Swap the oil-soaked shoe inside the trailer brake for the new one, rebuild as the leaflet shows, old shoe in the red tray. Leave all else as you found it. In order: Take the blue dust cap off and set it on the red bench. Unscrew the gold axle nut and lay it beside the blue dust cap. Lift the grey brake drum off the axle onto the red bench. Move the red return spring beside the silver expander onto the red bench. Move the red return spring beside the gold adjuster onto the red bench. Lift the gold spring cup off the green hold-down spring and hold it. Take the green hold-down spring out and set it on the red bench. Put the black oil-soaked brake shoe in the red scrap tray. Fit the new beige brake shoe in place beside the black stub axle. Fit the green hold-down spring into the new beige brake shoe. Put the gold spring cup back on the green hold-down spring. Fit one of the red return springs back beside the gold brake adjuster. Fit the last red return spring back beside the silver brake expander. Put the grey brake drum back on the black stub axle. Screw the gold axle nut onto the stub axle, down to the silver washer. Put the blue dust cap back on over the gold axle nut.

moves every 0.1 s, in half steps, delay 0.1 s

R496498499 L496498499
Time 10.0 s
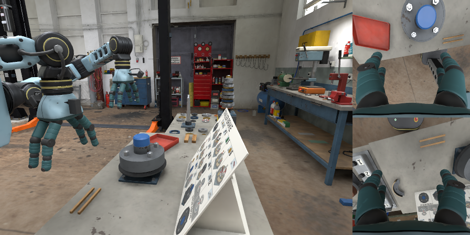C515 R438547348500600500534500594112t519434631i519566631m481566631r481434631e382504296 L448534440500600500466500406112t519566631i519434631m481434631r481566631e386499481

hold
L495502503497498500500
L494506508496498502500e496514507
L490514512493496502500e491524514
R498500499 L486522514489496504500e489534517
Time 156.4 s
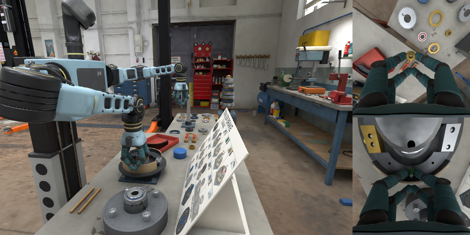C515 R464585402500600500599500485010t519487630i519513631m481506630r481495631e432512334 L508555548500600500589500546013t519514630i519484631m481495630r481505630e435509572

Rt500499500i500501500m500501500r500499500
Rt500497500i500503500m500503500r500497500
R497500500t500495500i500505500m500505500r500495500
Rt500490500i500509500m500512500r500486500
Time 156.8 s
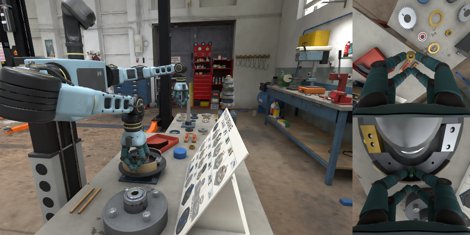C515 R464585402500600500599500485014t519485630i519516631m481509631r481493631e432512334 L508555548500600500589500546013t519514630i519484631m481495630r481505630e435509572

Rt500493500i500507500
Rt500497500i500503500m500509500r500489500
R498496499m500505500 L497496495
R498474499t500501501 L490486474500504500500
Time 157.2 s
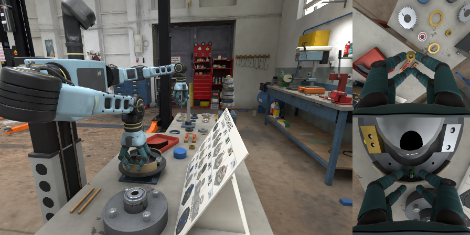C515 R463585402500600500599500485028t519478630i519522631m481519631r481481631e433512334 L508555548500600500589500546013t519514630i519484631m481495630r481505630e435509572

R499450494 L482476446500508500500
R506422477 L471468409500512500500
R515408453 L461464380500514500500
R525410425 L457464361500516500500
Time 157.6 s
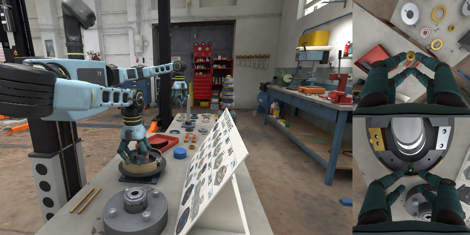C515 R464578401500600500599500485027t519479631i519522631m481521631r481479631e431510333 L506552539500600500591500543013t519514630i519484631m481495630r481505630e436509572

R534420401 L453466353500518500500e547486474
R540434385 L453468350500518500500e557482469
R545446376 L451472348499518502500e565480462
R544454373 L451476348499518502500e573480452
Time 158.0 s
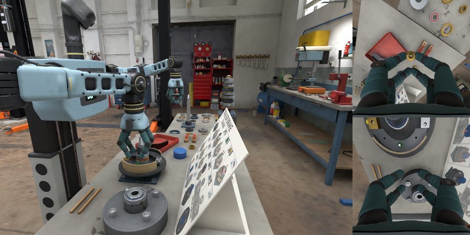C515 R470566386500600501599500485027t519479631i519522631m481521631r481479631e421506328 L499547517501600500594499534013t519514630i519484631m481495630r481505630e442508569

R546460372 L451478348499520502500
R545464369 L451482348499520502500
R547468368e477496494 L451484348499520502500
R547472368e487494497 L451488348499518502500
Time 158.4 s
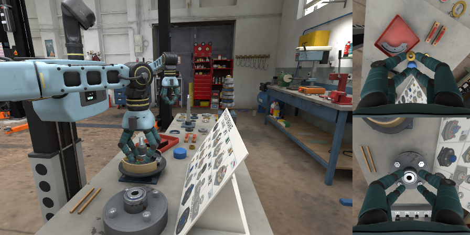C515 R477559367500600501599501485027t519479631i519522631m481521631r481479631e413506325 L492544494500600501597500524013t519514630i519484631m481495630r481505630e454505561

R546476372e496494499 L451490346497518500500
R539480387e502492501 L451494346497518500500
R531484409 L451496346497518500500
R520490441 L451502348497520500500
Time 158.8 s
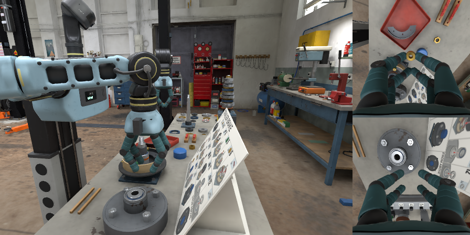C515 R484556347500600501599501485027t519479631i519522631m481521631r481479631e411505325 L485543470500600501599500515013t519514630i519484631m481495630r481505630e467502546

R510496469 L451506348497520500500e552488364
L451512348497520500500e540486360
L450516350497518500500e530494354
L451524351498518499500e518500352
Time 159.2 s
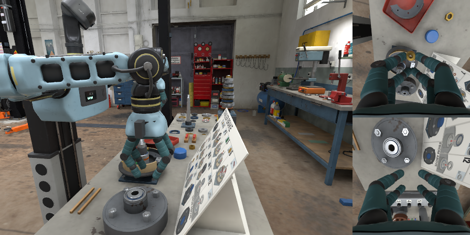C515 R486555342500600501599500485027t519479631i519522631m481521631r481479631e411505325 L478544447500600501600500505013t519514630i519484631m481495630r481505630e476499525

L451532351498518499500e507508353
L453544355497518500500e496514357
L455558359497518500500e485520361
L457574369497516500500
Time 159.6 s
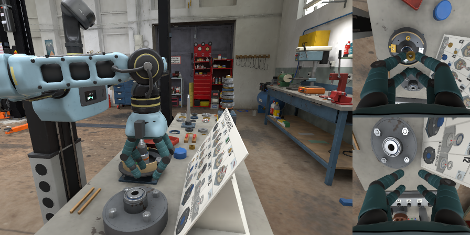C515 R486555341500600500599500485027t519479631i519522631m481521631r481479631e411505325 L471549424500600501600500495013t519514630i519484631m481495630r481505630e478499502

L462592383497514497500
L468610406497512497500
L476622428
L484612456496506499500
